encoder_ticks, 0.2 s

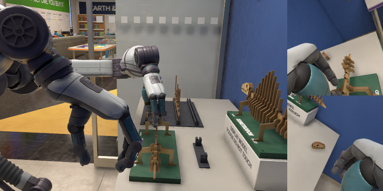R joints 116 87 -56 112 83 -79 24, 652 -518 249, 0 -1 -100, 100 0 0, 50, tips 22 23 153, 30 93 155, 6 94 154. L joints 122 27 -73 100 84 -64 7, 737 -127 169, 4 -8 -100, -41 91 -9, 5, tips 21 -40 153, 24 -76 155, 9 -54 93. Torso joints 283. Base. Camera 753 -917 489, -6 96 -28, 100 7 1
3373,3035,1411,3318,2990,1146,2326,50,22,23,153,30,93,155,6,94,154,3438,2357,1214,3190,3004,1324,2132,5,21,-40,153,24,-76,155,9,-54,93,283,0,0,2048

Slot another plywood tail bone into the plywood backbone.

3373,3034,1411,3318,2989,1144,2326,50,22,23,153,30,94,155,6,94,154,3437,2422,1214,3258,2947,1307,2255,4,21,-40,153,24,-76,155,9,-54,92,283,0,0,2048
